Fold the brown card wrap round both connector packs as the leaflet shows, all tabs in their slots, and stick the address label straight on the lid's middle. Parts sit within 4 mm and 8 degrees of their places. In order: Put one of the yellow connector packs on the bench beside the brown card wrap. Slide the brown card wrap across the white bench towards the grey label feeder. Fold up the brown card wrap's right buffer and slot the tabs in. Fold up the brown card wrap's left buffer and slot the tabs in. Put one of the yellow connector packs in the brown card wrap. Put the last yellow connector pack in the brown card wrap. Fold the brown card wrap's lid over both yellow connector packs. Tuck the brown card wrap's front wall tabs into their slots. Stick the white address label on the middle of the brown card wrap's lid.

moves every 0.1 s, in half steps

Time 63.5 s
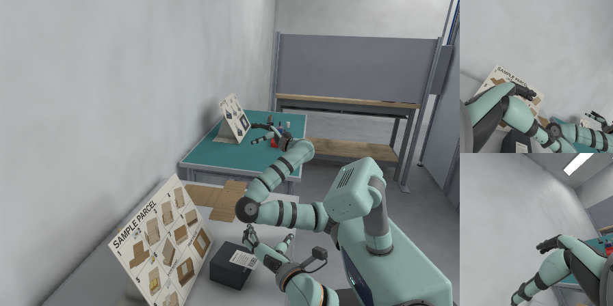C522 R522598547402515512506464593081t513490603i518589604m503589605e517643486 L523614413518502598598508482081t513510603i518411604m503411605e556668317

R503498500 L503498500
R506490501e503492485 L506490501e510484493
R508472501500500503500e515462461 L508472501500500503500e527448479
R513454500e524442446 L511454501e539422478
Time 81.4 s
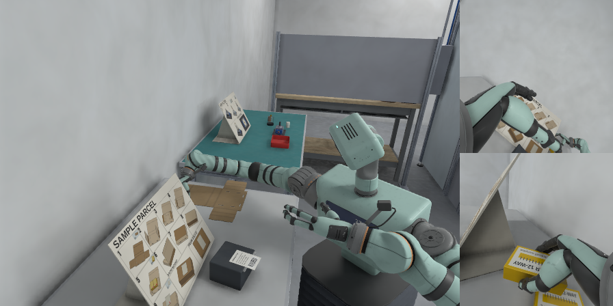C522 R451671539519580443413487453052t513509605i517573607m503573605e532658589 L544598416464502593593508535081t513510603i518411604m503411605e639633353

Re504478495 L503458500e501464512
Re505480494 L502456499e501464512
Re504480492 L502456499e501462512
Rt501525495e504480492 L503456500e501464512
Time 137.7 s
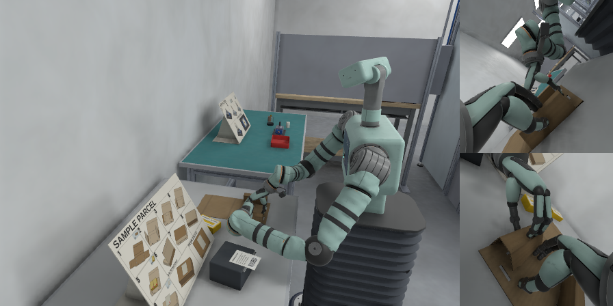C522 R529690553498600499400498498048t514509604i518569606m503570605e595665614 L522684539514580559482560422021t513477604i518444605m503442606e569660456

R504508495502466503500 Lt500501500m500504499
R504508492500468503500e497490525
R504508492500470503500t497498500 L502498503m500503499
R504508492496472501500t496498500i501501500 L502498503502500499500m500503499
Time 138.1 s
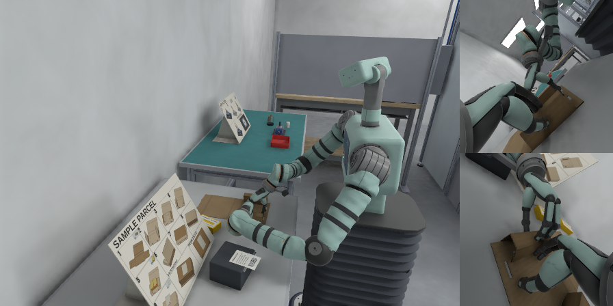C522 R530690551498600499403497475048t515509604i516570605m503570605e592662619 L522684539514580559482561422021t512478605i518444605m503444605e569660456

R504508492492472499500 Lt500499500m500503499
R504508492485472497500t496497500
R504508492479472496500 L502502503500500500500
R502508493479476496500t496498501i503503500m500501500 Lm500499501
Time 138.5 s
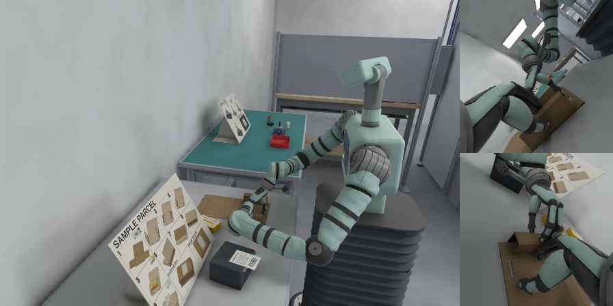C522 R530690550501600491409497460048t513509604i516569605m503570605e591659626 L522684539514579560482561423021t512479605i518444605m503447604e569660456

R502508493482480496500 L502502506t501496499
R502508493485482497500 Lm500497501
R504508492489484499500t496498500i504507499 Lt501495499m500496502
Ri504508499 L504504505t500494499
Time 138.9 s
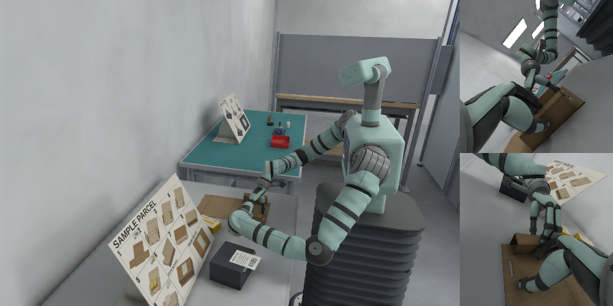C522 R530689550508597479415496448048t514508605i515566605m503570605e590656629 L522684539514579560482561423021t513480605i518444605m503447604e569660456

R504510492495496504500i505509499 L504506505m500495502
R504508495497506502500t494498500i505511500 L504508505t500493499
R504510502500516503500t494498500i506512500 L504508505m501495502
R502510506498524504500i506512500 L504508505t500493499m501496502
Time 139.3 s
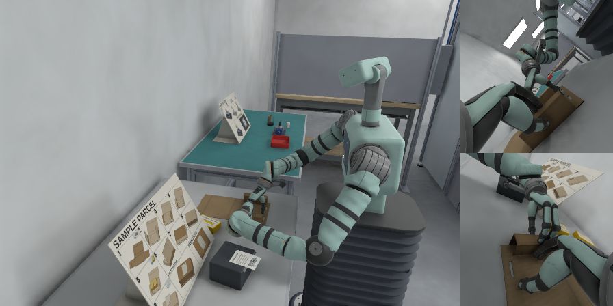C522 R530689550507597478412496454047t513509605i518567605m503571605e592658629 L522684538514579560482562423021t513478604i518444605m503444604e569660456

R500510510498530504500i505511499 L504506505496502501500m501497502
R500510513500532503500i504509499 L504504505
R501510512500532503500t495496499 L502502503m500500502
R503510510501528504500i498499500 L502494499t501497500m500501501
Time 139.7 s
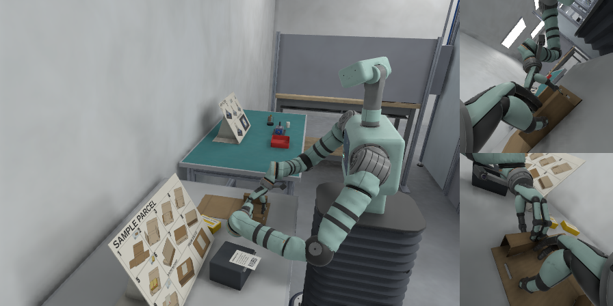C522 R530689551503597477404496473052t513509605i522578605m503571605e596662626 L522685538514579559482561423020t512475604i518443606m504441606e569660456

R503510510501520504500t495496499i496494501 L500484497t501498500i500502500m500502501
R503508508500514503500t495495500i495493501 L500470493m500503499
R504508505500510503500t495495500 L498460491t500501500m500502498
R502508503500506503500 L499472496t500503500m500502498
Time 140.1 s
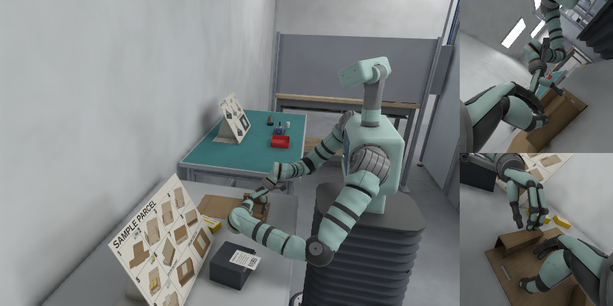C522 R529689553498597477401495487050t513509604i518572605m503571605e599665623 L522679536514580559482560422016t513473604i518445606m504444606e568658453

Rt495494500 Lt500504500i500499500
Rt495494500i500499500
R502510503501500502500 Lt500502500
hold
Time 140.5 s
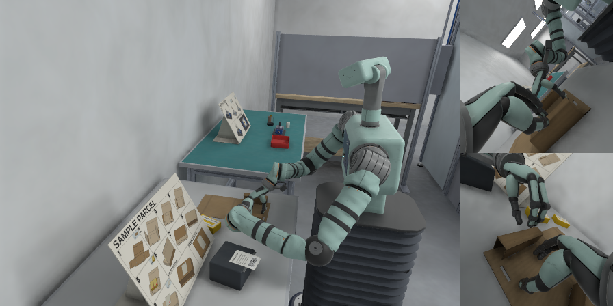C522 R529689553498597477401495488049t513509604i518571605m503571605e599665623 L521678536514580559482560422020t513477604i518444606m504444605e568657453

R505508504t495494500 L500494500500498500500
R504496505 L493484500496492498500
R505480506 L484474499492486496500t500503500i500497500m500497500
R503458508499498506500t496495499 L472476496490476493500t500509500i500492500m500491500
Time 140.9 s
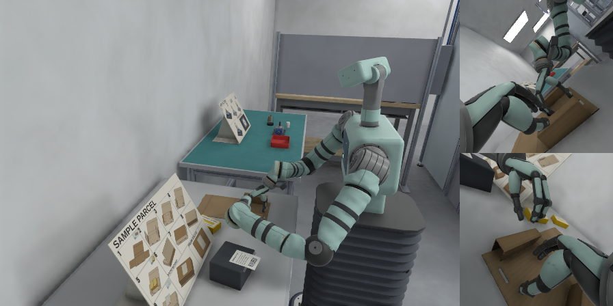C522 R529687554498597477401495488054t508504605i518571605m503571605e599665623 L518675536511582556490557419023t513478604i518443606m504443605e567656451

R503444510t502502500e486486511 L465484494487470490500t500514500i500487500m500486500
R506444518501498504500t504504500e486484518 L462490494486468491500t500517500i500483500m500483500
R506448528502496506500 L462494496486468491500t500518500i500482500m500482500
R506456538502494509500t503503500 L462496496486466491500t500518500i500482499m500482500
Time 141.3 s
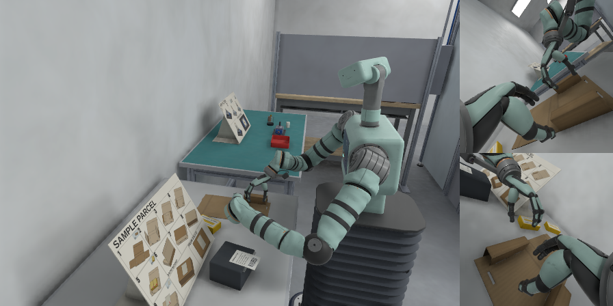C522 R530675558494597478402490486052t512507604i518571605m503571605e597663627 L509674534505587549515548414062t513497605i518423606m504423605e565652448

R506464548502492509500 L462496496486466491500t500516499m500484500
R509470551503492510500 L461494495484468492500i500491499
R509472554501492512500 L461496495484468492500i500495499
R509474554501492512500 L461496495486466491500
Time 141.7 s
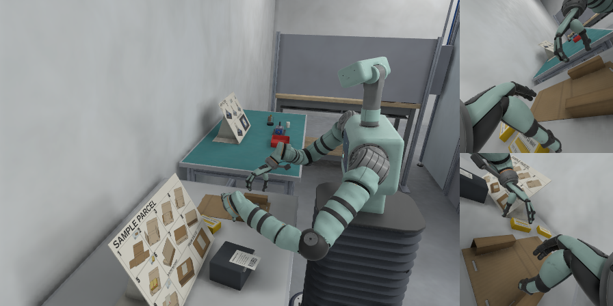C522 R531669570487597478404482479051t513508604i518571605m503571605e601659637 L500674532501592540539536415081t513510603i518411604m504410605e562647447

R507476552503492510500 L462496496484466489500
R507476552503492510500 L461496495484468489500
R509474554503492510500 L461496495484468492500
R510474553501492512500 L461496495484466492500
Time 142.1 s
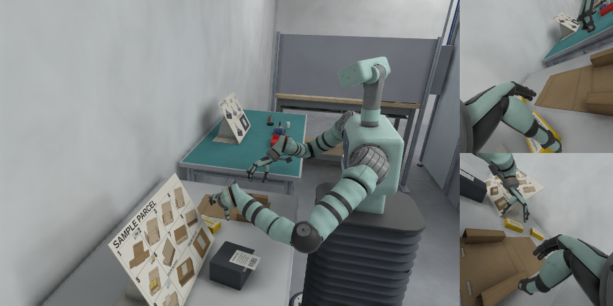C522 R532664580481596479406476474051t513508604i518571605m503571605e607655648 L492674531500595530559524423081t513510603i518411604m504410605e556642448

R510474553501492512500 L461498495486466491500
R509476554503492510500 L461500495486468491500
R507478552503492510500 L464502495486468491500
R506488541502494509500 L469510496487474493500
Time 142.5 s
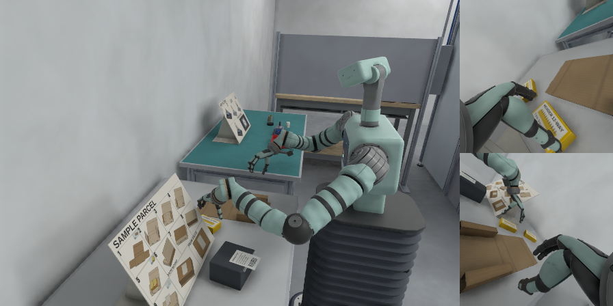C522 R533659593474594479411468467051t513508604i518571605m503571605e615649658 L482675529502598518580510440081t513510603i518411604m504410605e551638453

R505496526500496507500 L479518496489484496500
R503498513 L493512498496492498500
R502498503
L502498499
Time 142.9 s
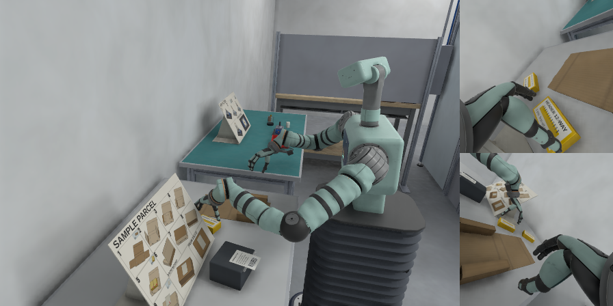C522 R533659596472594479412466466051t513508604i518571605m503571605e618648660 L480677529503599516583507444081t513510603i518411604m504410605e549639456

hold
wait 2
R502498499
L504496499
R502498499
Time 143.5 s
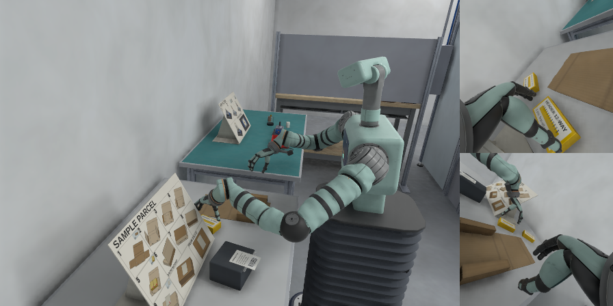C522 R533659595472594479412466466051t513508604i518571605m503571605e618648660 L480677529502599516583507444081t513510603i518411604m504410605e549639456

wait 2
Lt500501500i500499500
Lt500506498i500493497m500496498
L502496499t498513493i500486492m500489494
Lt499517489i500483489m500486491
Lt500516488i500485488m500486490
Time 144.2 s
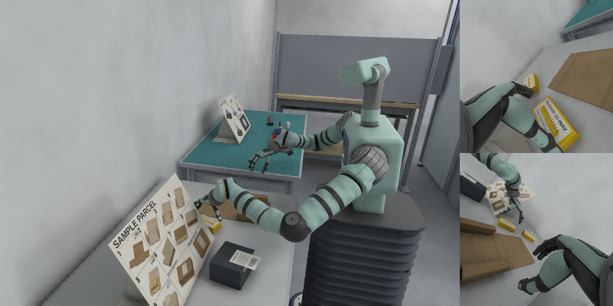C522 R533659595472594479412466466051t513508604i518571605m503571605e618648660 L480677529502599516583507444081t512522598i518400599m504401600e549639456

Lt501510491i500492492m500489491
Li500494493m500492493
Li500497496
hold
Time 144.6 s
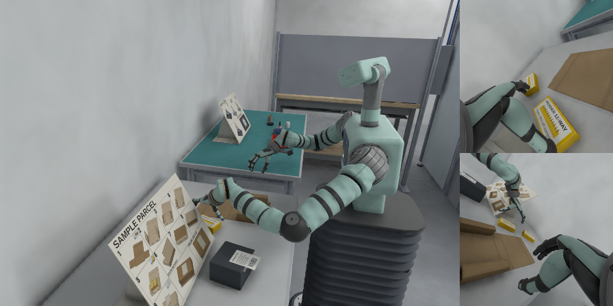C522 R533659595472594479412466466051t513508604i518571605m503571605e618648660 L480677529502599516583507444081t513531589i518391590m504390591e549639456

L503504500t500496504i500505504m500505504
L503518500498500501500i500505504m500505504
L503532498m500505504
R502498499 L503544498t500497502i500502502
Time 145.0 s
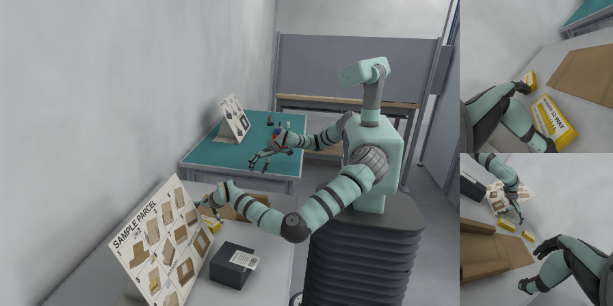C522 R533659595472594479412466466051t513508604i518571605m503571605e618648660 L480682528502599515583507444081t513528593i518395593m504394594e550640456

L503542500t500497501i500502501
L502526499t500501499i500501501m500501501
L502512499t500499500i500502501
Lt500492505i500507504m500504502
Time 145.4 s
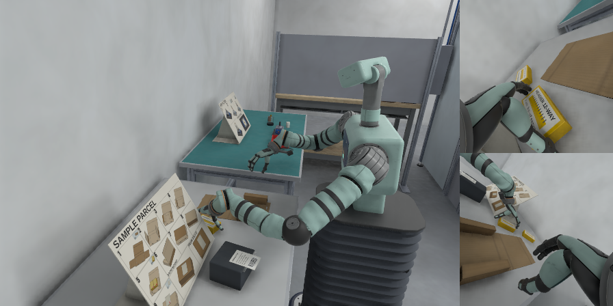C522 R533659595472594479412466466051t513508604i518571605m503571605e618648660 L480689528502599515583507444081t513527593i518396595m504395596e551643458

L503498500t500499501i500499500m499500500
Lt500496503i500503502m500502501
Lt500503498i500499500m500501501
Lt500499501i500504503m500504503
Lt500498502i500503503
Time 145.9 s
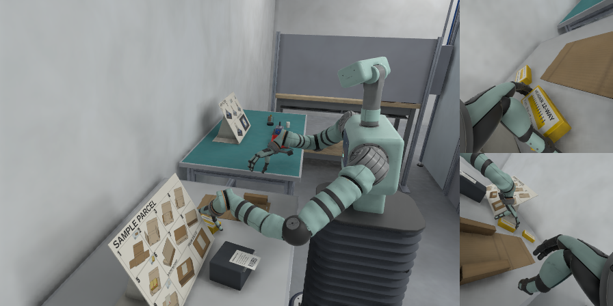C522 R533659595472594479412466466051t513508604i518571605m503571605e618648660 L480689529502599515583507444081t513523596i517399597m503398597e551643458

Lt500498502i500504503m500504503
Lt500498502i500501500m500504503
Lt500497501i500500499m500504503
Lt500496502m500504503
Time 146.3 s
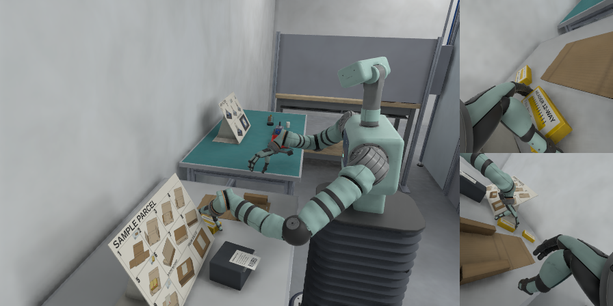C522 R533659595472594479412466466051t513508604i518571605m503571605e618648660 L480689529502599515583507444081t513520598i517402599m503403601e551643458

Lt500496502m500505503
Li500499500m500505503
Lt500498501i500498499m500506502
Lt500498501m500501500
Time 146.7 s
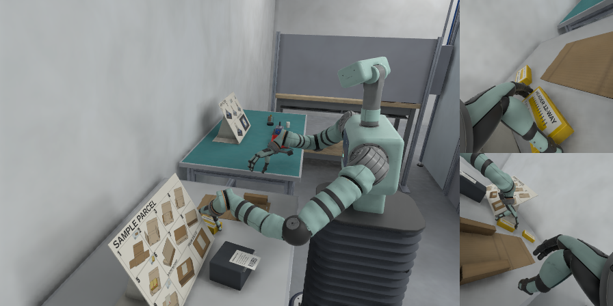C522 R533659595472594479412466466051t513508604i518571605m503571605e618648660 L480689529502599515583507444081t513516600i518400598m503408604e551643458

Li500502501m500502501
Lt500488503i500510504m500506501
Lt501475505i500517506m500512502
Lt501468504i500520505m500515501
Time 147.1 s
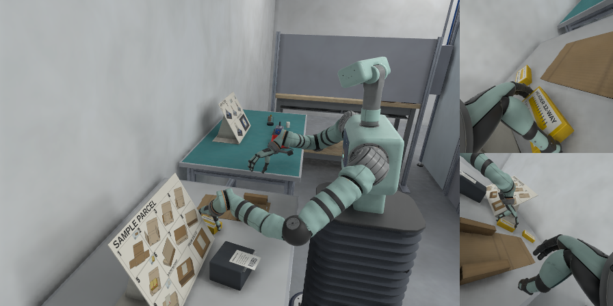C522 R533659595472594479412466466051t513508604i518571605m503571605e618648660 L480689529502599515583507444081t513511602i518408601m503409604e551643458

Lm500515501
Lt500471503i499516504m500516501
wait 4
L503486500
L507470502500498500500
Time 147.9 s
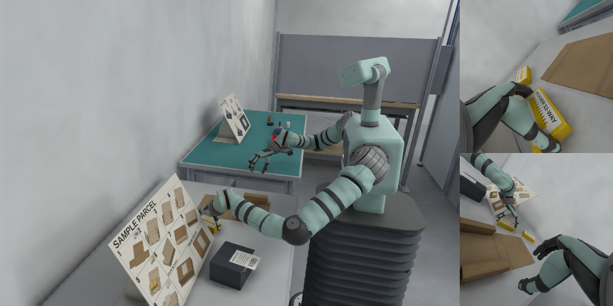C522 R533660595472594479412466466051t513508604i518571605m503571605e618648660 L480688529502599515583507444081t513510602i517408601m503409604e551643457

L516442511501496502500
L527422519501494502500
L550438535500490500500
L567466552499486498500
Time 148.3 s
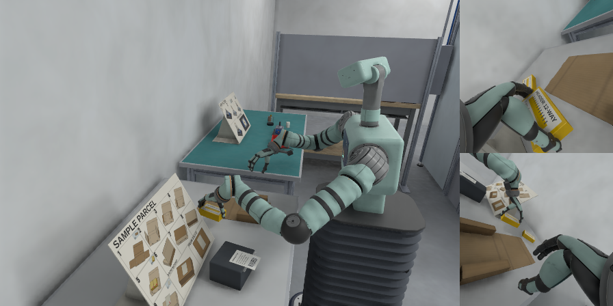C522 R533659595472594479412466466051t513508604i518571605m503571605e618648660 L486675533501599515585507449081t513509603i517407601m503408604e550640455

L575486558500486500500t499474502i500518504m501518502e505528526
L579494560500486500500
L581498559500484500500
L581498559500484500500t498475502m501520502
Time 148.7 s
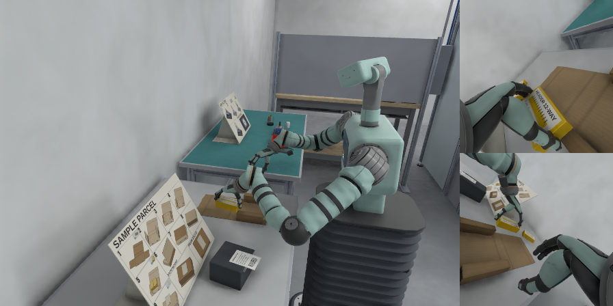C522 R533660595472594479412466466051t513508604i518571605m503571605e618648660 L501674545499599515590507458081t514508603i518405600m503407604e552647462

L579498560500484500500
L578496559500484500500
L578498559500484500500t497476502
L575502556499484498500
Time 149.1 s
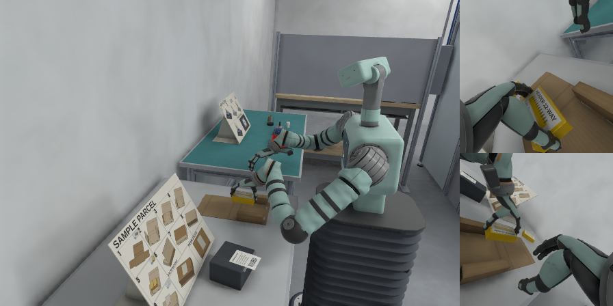C522 R533660595472594479412466466051t513508604i518571605m503571605e618648660 L520674560496599515595508471081t513508603i518406600m504407604e555655476

L558510543499488498500
L538516526500494500500
L519510511
hold
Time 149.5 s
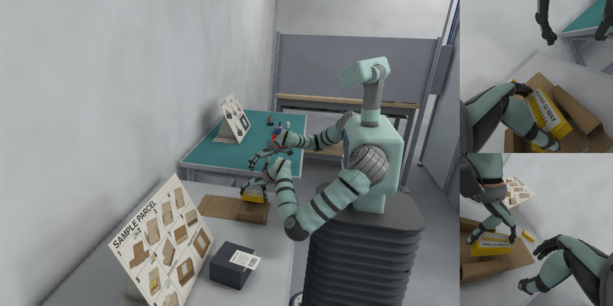C522 R533660596472594479412466466051t513508604i518571605m503571605e618648660 L528677567496599514597507477081t512509603i518406600m504407604e559660485

L502498496
hold
Lt499477502i499520505m500521502
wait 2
L500498497
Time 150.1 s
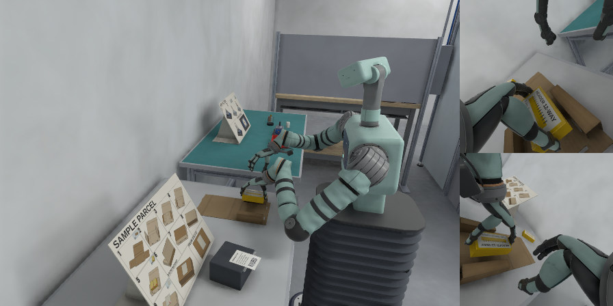C522 R533660596472594479412466466051t513508604i518571605m503571605e618648660 L529677567496599514597507477081t512509603i518406600m503407604e559660484

hold
hold
hold
L508502497503500498500
L512508496506500495500
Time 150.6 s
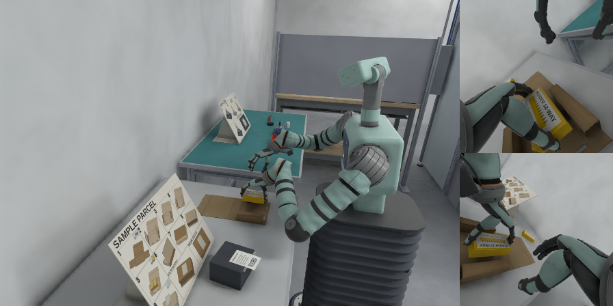C522 R533660596472594479412466466051t513508604i518571605m503571605e618648660 L529678567497599515597507477081t512509603i518406600m503407604e560661484

L509516496
L503522498
L502526499e500498490
L502524499t499478502i499521505m501522502e498498491
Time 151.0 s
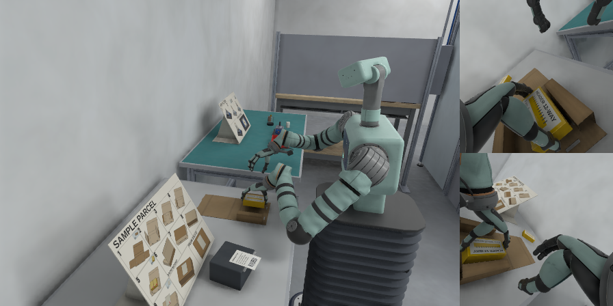C522 R533659596472594479412466466051t513508604i518571605m503571605e618648660 L530684567498599517597506477081t512509603i518406600m503407604e561661482

L502520499e500500493
L500516497
L503510498
L503506498t499484502i500516504m500516502
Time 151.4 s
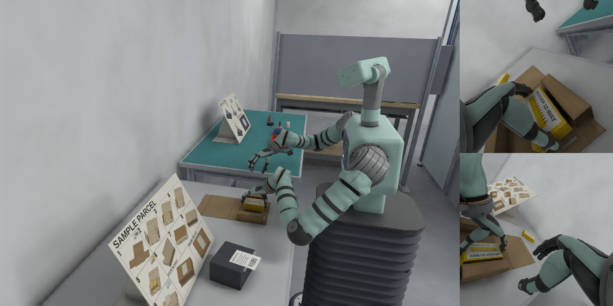C522 R533660596472594479412466466051t513508604i518571605m503571605e618648660 L530687567498599517597506477081t513509603i518406600m503407604e561662481

L502502499t500495501i500505502m500505501
Lt500501500i500499500m500499500
Lt500501500i500499499m500499499
Lt500502500i500499499m500499499
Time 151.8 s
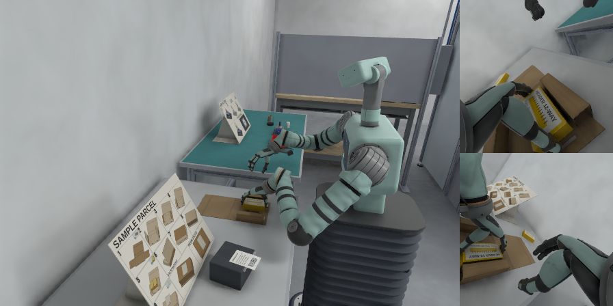C522 R533660596472594479412466466051t513508604i518571605m503571605e618648660 L530688567498599517597506477081t513513602i518403599m503404604e561662480

Li500499498m500499498
Lt500503499i500494496m500496496
Lt500509494i500487490m500491492
Lt504513491m500491492
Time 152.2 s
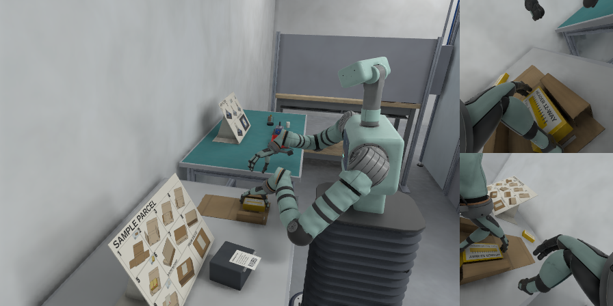C522 R533660595472594479412466466051t513508604i518571605m503571605e618648660 L530688567498599517597506477081t513519600i518395593m503399598e561662480

Lt500510492i500494495m500496497
Lt499502497i500500501m500501501
Lt498498501i500503503
Li500504504
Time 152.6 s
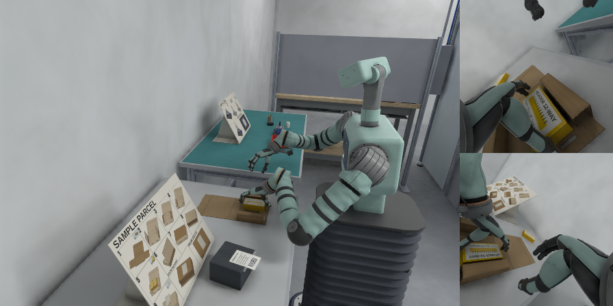C522 R533660596472594479412466466051t513508604i518571605m503571605e618648660 L530688567498599517597506477081t513524595i518393592m503398597e561662480

Li500505504
Li500505504
Li500504503
hold
hold
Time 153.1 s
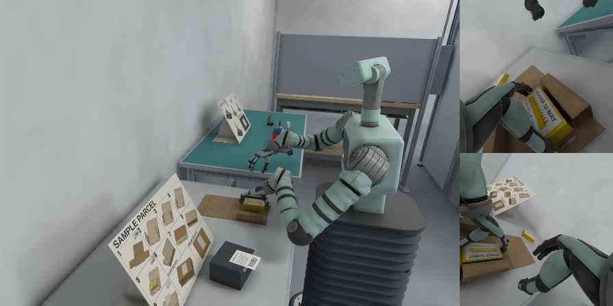C522 R533660596472594479412466466051t513508604i518571605m503571605e618648660 L530688567498599517597506477081t513523596i518398596m503398598e561662480

hold
hold
L502480499
L498458497t500503498i500497498m500497498
L485436494498504501500
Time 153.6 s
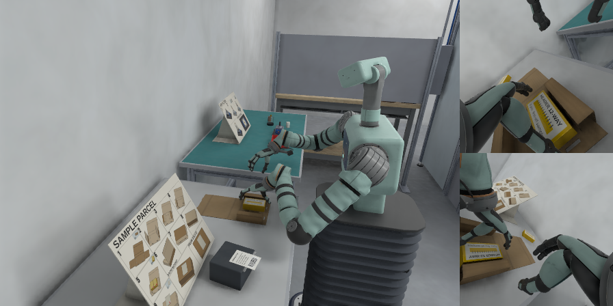C522 R533660596472594479412466466051t513508604i518571605m503571605e618648660 L529682566498599517597506476081t513524595i518397596m503397597e561661481

L467426490497508502500e465468504
L436448486494514505500
L410480481490520507500
L399494477489524509500
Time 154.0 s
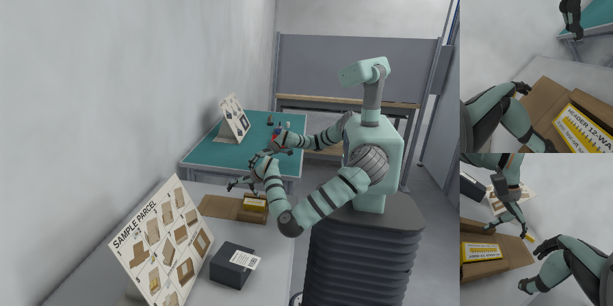C522 R533660596472594479412466466051t513508604i518571605m503571605e618648660 L513674563497599511593507464081t513526594i518396595m503395596e552653479

L398496475489526509500
L399498477489526509500
L399498477490524510500
L399498477490524510500
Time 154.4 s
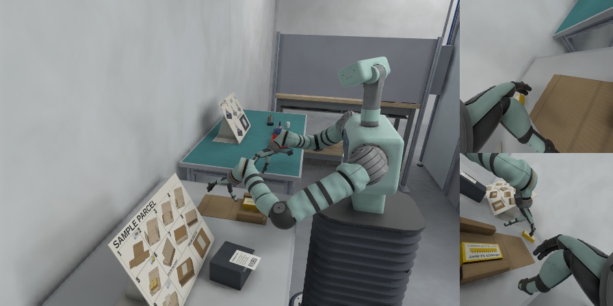C522 R533660595472594479412466466051t513508604i518571605m503571605e618648660 L493674558493600504585508448081t513526594i518396595m503395596e545642476

L402498477490524510500
L423500481493518508500
L449500486495512506500
L476498491
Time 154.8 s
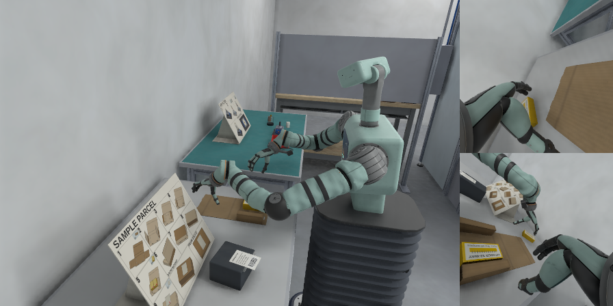C522 R533660595472594479412466466051t513508604i518571605m503571605e618648660 L475674554488599499576509436081t513526594i518396595m503395596e540635478

hold
L502496499
hold
L502498499500502500500
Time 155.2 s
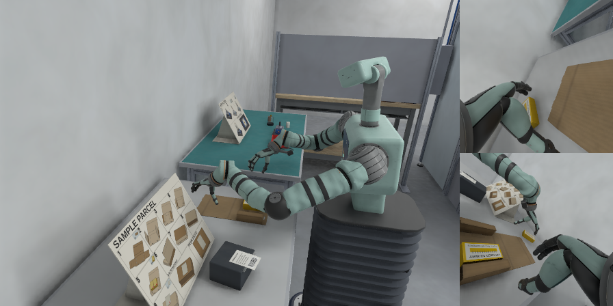C522 R533659595472594479412466466051t513508604i518571605m503571605e618648660 L475674554487599499576509436081t513526594i518396595m503395596e540635478

hold
L502498496500500500500
L502496493500498500500 B500500498
L500496487 B500500495
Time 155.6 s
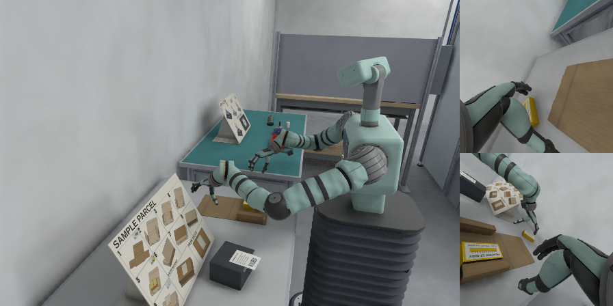C522 R533660596472594479412466466051t513508604i518571605m503571605e619648660 L475674554488599499576509435081t513526594i518396595m503395596e540635478

L501498482500496500500 B500500493
L500498477 B500499490
L498496471500496500500 B500499488
L499496466500494500500 B500500487
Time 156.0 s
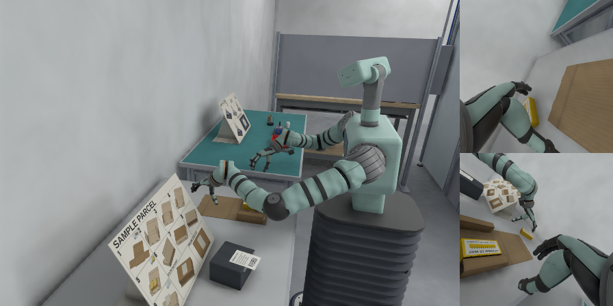C522 R535660599471594480411466469051t513508604i518571605m503571605e622648661 L475674554488599499576509435081t513526594i518396595m503395596e539635478

L500498460500492500500 B500500485
L497498457500492500500 B500499482
L498498454500492500500e503494468 B499499481
L499496453500492500500 B499499480
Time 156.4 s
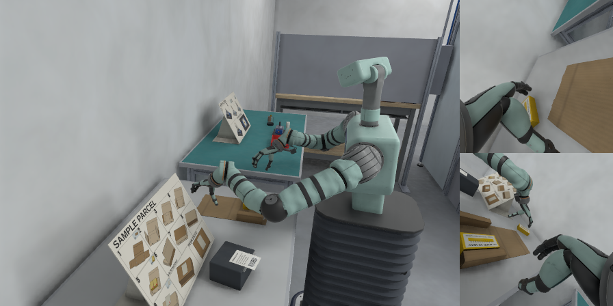C522 R539660605470594482410466474051t513508604i518571605m503571605e629648661 L475674553487599499576509436081t513526594i518396595m503395596e537635476

L498496448500492500500 B500499479
L497496447500490500500 B500499478
L496498445500490500500 B500499477
L497498444499490498500 B500499476
